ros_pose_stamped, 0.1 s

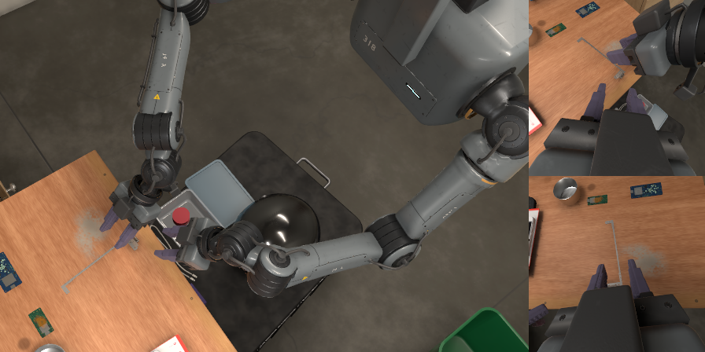R 688 -112 72, 64 7 -77, 11 -99 0, 40. L 615 -21 107, 43 -57 -70, -80 -60 0, 40. Camera 815 328 1361, -34 -26 -91, -79 60 12
right_pose: {position: {x: 0.6884, y: -0.1118, z: 0.0722}, orientation: {x: -0.938, y: -0.051, z: -0.341, w: 0.017}}
right_gripper: {position: 0.0400}
left_pose: {position: {x: 0.6150, y: -0.0214, z: 0.1068}, orientation: {x: 0.826, y: -0.412, z: 0.345, w: 0.172}}
left_gripper: {position: 0.0400}

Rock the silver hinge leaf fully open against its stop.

right_pose: {position: {x: 0.6843, y: -0.1124, z: 0.0763}, orientation: {x: -0.939, y: -0.051, z: -0.340, w: 0.016}}
left_pose: {position: {x: 0.6152, y: -0.0211, z: 0.1067}, orientation: {x: 0.826, y: -0.412, z: 0.345, w: 0.172}}
